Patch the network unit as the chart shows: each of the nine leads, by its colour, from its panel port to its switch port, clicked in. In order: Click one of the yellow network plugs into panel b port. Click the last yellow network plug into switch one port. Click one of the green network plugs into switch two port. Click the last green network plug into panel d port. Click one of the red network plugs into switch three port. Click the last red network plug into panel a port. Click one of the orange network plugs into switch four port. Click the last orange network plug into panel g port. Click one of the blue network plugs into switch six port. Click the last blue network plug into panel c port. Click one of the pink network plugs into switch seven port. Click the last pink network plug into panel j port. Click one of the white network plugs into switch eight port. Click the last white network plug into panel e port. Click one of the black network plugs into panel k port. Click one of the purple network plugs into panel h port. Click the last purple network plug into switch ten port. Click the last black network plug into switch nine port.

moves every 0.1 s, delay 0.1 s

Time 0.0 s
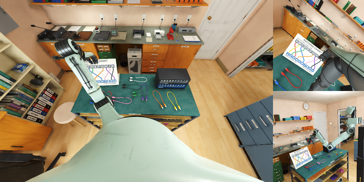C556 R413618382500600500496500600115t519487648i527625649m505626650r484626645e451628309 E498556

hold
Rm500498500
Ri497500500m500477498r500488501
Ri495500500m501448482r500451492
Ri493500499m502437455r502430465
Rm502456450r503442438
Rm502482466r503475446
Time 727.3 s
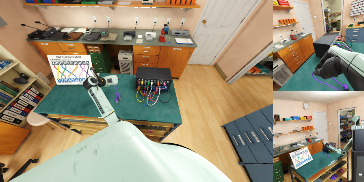C552 R446642398485570570598503518000t520549649i522564651m508554576r487552568e471645289 E559552

R478461487499504506500
R478462487499504506500
R475463488499504505500
R473465488499504505500
R467472490499504504500
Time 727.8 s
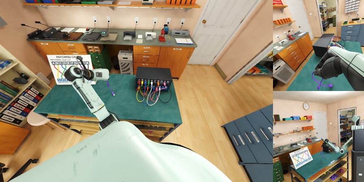C552 R434621391483570570598513511000t520549649i522564651m508554576r487552568e459634294 E559552

R460481493499504504500
R456489495500504503500
R455493496500504502500
R454495496500504503500
R454495497500503503500
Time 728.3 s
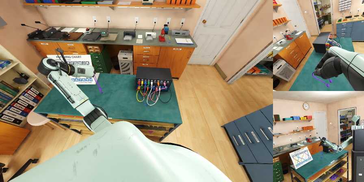C552 R412612387484569571598519503000t520549649i522564651m508554576r487552568e444618296 E559552

R459496497500502502500
R465497497500502502500
R473497498500502502500
R481498499499501502500
R489499500
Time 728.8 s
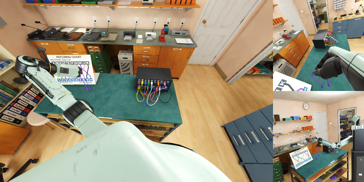C552 R391610386487568572597522496000t520549649i522564651m508554576r487552568e432599295 E559552

R496499500
hold
hold
hold
hold
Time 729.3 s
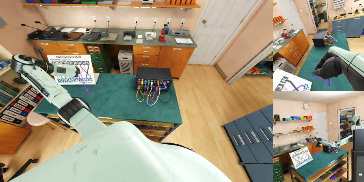C552 R388610385486569571597524496000t520549649i522564651m508554576r487552568e431595295 E559552

hold
hold
hold
hold
hold
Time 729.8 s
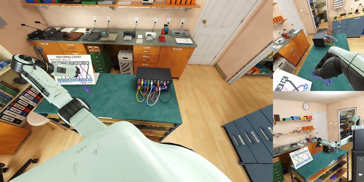C552 R388610386486569571597524496000t520549649i522564651m508554576r487552568e431596295 E559552

hold
hold
hold
hold
hold
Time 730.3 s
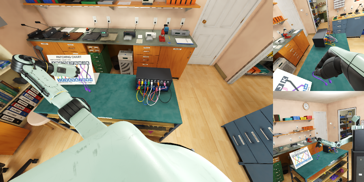C552 R388610386486569571597524496000t520549649i522564651m508554576r487552568e431596295 E559552

hold
hold
hold
hold
hold
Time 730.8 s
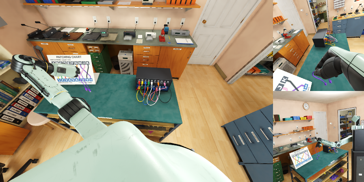C552 R388610386486569571597524496000t520549649i522564651m508554576r487552568e431596295 E559552

hold
hold
hold
hold
hold
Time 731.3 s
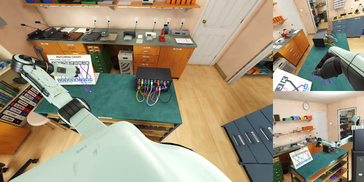C552 R388610386486569571597524496000t520549649i522564651m508554576r487552568e431596295 E559552

R506504500500500501500
R513509499500500503500
R519514499501500504500
R524518499501500504500
R527521499500500504500
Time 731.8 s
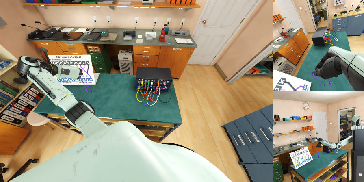C552 R393613385483568571596527497000t520549649i522564651m508554576r487552568e435604295 E559552

R528522499500501505500
R529522499500501505500
R529523499500500506500
R528523499500500506500
R528524499500501506500
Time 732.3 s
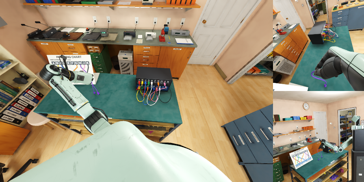C552 R408625385476566572593537497000t519549649i522564651m508554576r487552568e447624293 E559552

R527524499500501507500
R527524499500500507500
R528524499500500507500
R528524499500500507500
R527524499501500508500
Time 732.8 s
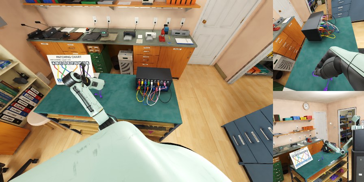C552 R423639384468562572587549497000t519549649i522564651m508554576r487552568e462639289 E559552

R527525499501500509500
R527525498500500510500
R528524499500500511500
R528525499500500512500
R528526499501500512500
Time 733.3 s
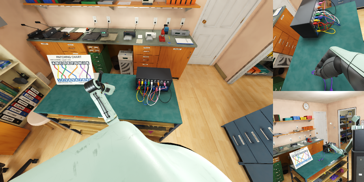C552 R438652384457554572576564497000t519549649i522564651m508554576r487552568e478652282 E559552

R527525498501500512500
R526524498500500512500
R526522499500500512500
R526521499501500512500
R526520499501500512500
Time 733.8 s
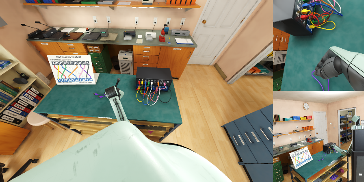C552 R452665383446542573559581498000t519549649i522564651m508554576r487552568e494660272 E559552

R525519498500500512500
R523517498500500511500
R521515499501500510500
R516512500501500508500
R512509499500500506500
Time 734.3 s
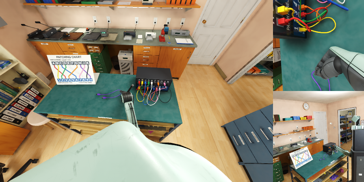C552 R465675383438528573540592499000t519549649i522564651m508554576r487552568e504664261 E559552

R507505499500500503500
hold
hold
hold
hold
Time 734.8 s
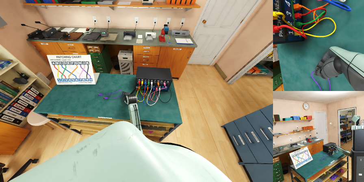C552 R468677383436524573535594499000t519549649i522564651m508554576r487552568e506665259 E559552

hold
R499499500
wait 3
Rt501513496i502487496m500500501r500499501
R501501500t501503498i501497498m500499506r500498505
Rt500492499i499508499m500501509r500497509
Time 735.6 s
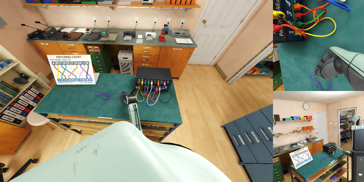C552 R468677383436524573535594499000t519549649i522564651m508554576r487552568e506665259 E559552

Rt500489499i498516501m500499511r500500508
Rt500489499i497518500m500500507r500499507
Rt500493500i499507499m500499505
Rt500498500i500499499
Rm500501503
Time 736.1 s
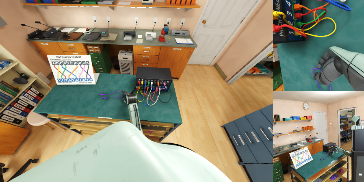C552 R468677383436524573535594499010t519536648i520579651m508552588r487549579e506665259 E559552

hold
R500502500
R502501497
R507499491
R512496485
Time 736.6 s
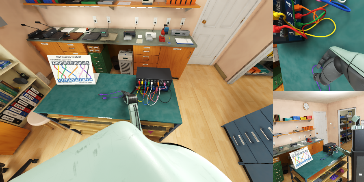C552 R469676382436525573535594499009t519536648i521576650m508552590r487548580e506665259 E559552

R515491481501498499500m499501500
R509488484504495497500m500500499
R498487493507491494500
R490486499508488492500
R487485501508487491500
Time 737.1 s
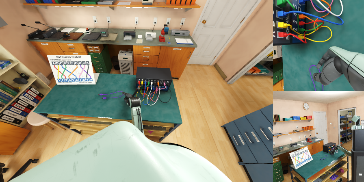C552 R472671375431524568541591509009t519536648i521576650m508553590r487548580e508666253 E559552

R487484501509487491500
R487484501509487492500
R488487501509487492500
R489490501509487491500
R489495501508487491500
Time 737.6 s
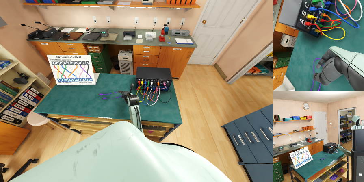C552 R464663375420527553550579535009t519536648i521576650m508553590r487548580e507666255 E559552

R490499501508487492500
R491502502509487492500
R491503501509488492500
R491503501509488492500
R491503501509487491500
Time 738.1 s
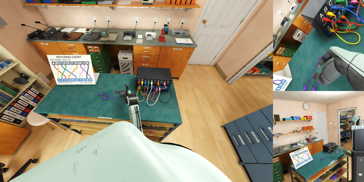C552 R458663375413533538550563559009t519536648i521576650m508553590r487548580e507666256 E559552

R491503501509487491500
R490503501509487492500
R490503501508488492500
R490502501508488491500
R490502501509487491500
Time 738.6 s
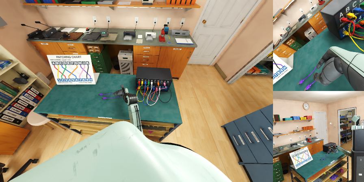C552 R453665375413543522542543580009t519536648i521576650m508553590r487548580e506665258 E559552

R490502501509487492500
R490502501509487492500
R490503501508487491500
R490503501508488491500
R490502500509488492500
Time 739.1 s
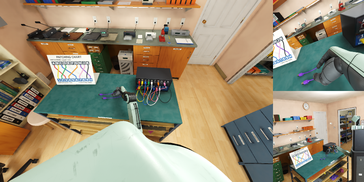C552 R447668375417556508525523594009t519536648i521576650m508553590r487548580e505665261 E559552

R490501500509488492500
R490502501508488491500
R490503500507488492500
R491502500507490494500
R494501500505493495500
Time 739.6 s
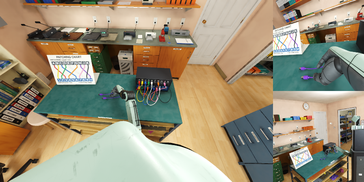C552 R442669375426567500504505600009t519536648i521576650m508553590r487548580e504663265 E559552

R496501500503495496500
R497501500502496498500
R499500500
hold
hold
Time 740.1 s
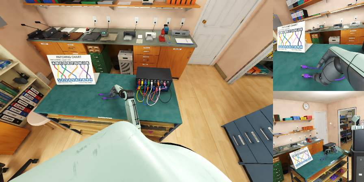C552 R440670375429571498497500600009t519536648i521576650m508553590r487548580e503663267 E559552

hold
R493504499500499500500t500498500i500502500
R486508499501498500500
R479512499501496500500
R475514499500495500500
R475517499500496500500
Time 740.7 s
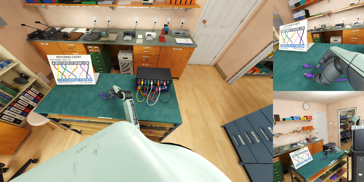C552 R434673374430571496493499600011t519535649i521577650m508553590r487548580e502663268 E559552

R478519498500497500500
R486517498
R492514499
R497508499
hold
